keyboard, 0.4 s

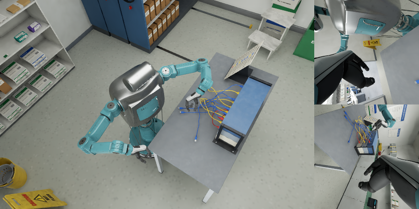R -176 1336 421, 41 76 -51, 79 -1 62, 14, tips 15 26 124, 15 68 126, 6 44 74. L 131 1400 800, 2 79 -62, 100 0 3, 15, tips 15 -26 124, 15 -68 125, 6 -44 74. Base. Camera 2526, -7 85 52, 100 9 0

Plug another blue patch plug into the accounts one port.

L> a8 f91 s27 e8
